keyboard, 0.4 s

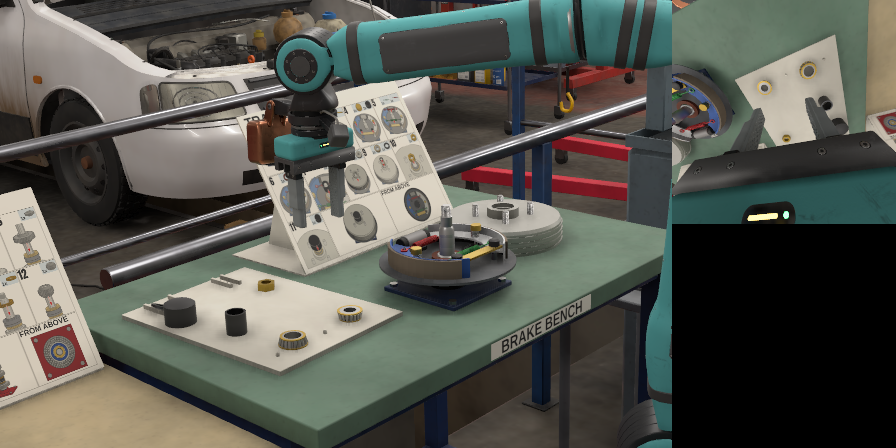R -50 473 1556, 0 100 1, -78 1 -62, 58. Camera 1466, -2 30 95, 100 5 0

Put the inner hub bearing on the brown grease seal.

> a25 f69 s22 e1
